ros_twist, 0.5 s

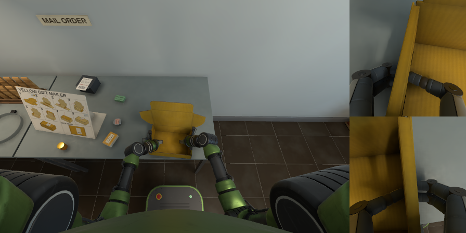R 425 -97 14, 25 -3 -97, -11 -99 0, 13, tips 0 -12 125, 12 17 128, -12 17 128. L 452 138 9, 58 5 -81, 0 -100 -6, 3, tips 0 7 125, 12 -12 129, -12 -13 129. Base. Head 0 60. Camera 96 -1 925, 50 0 -87, 0 -100 0

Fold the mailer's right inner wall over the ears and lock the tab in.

right_twist: {linear: {x: 0.000, y: 0.000, z: 0.002}, angular: {x: 0.00, y: 0.00, z: 0.00}}
right_gripper: {position: 0.001}
right_thumb: {thumb_x: 0.000, thumb_y: 0.000, thumb_z: 0.000}
right_index: {index_x: 0.000, index_y: 0.000, index_z: 0.000}
right_middle: {middle_x: 0.000, middle_y: -0.002, middle_z: -0.001}
left_twist: {linear: {x: 0.000, y: 0.000, z: 0.000}, angular: {x: 0.00, y: 0.00, z: 0.00}}
left_gripper: {position: 0.000}
left_thumb: {thumb_x: 0.000, thumb_y: 0.000, thumb_z: 0.000}
left_index: {index_x: 0.000, index_y: 0.000, index_z: 0.000}
left_middle: {middle_x: 0.000, middle_y: 0.000, middle_z: 0.000}
cmd_vel: {linear: {x: 0.000, y: 0.000}, angular: {z: 0.000}}
head: {pan: 0.00, tilt: 0.00}
